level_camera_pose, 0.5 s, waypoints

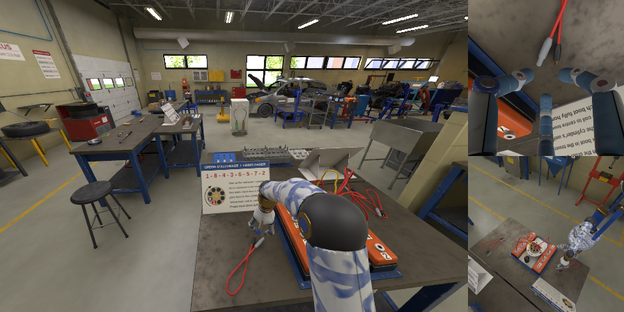R 127 628 491, -1 99 13, -61 -11 78, 38, tips 0 -27 147, 23 14 146, -23 14 147. Base. Camera 752, 0 46 89, 100 0 0
R532657373499599513439489578038t500500500i500500500m500500500 B500500500

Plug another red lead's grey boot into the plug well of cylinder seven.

R528670373505600507432498573038
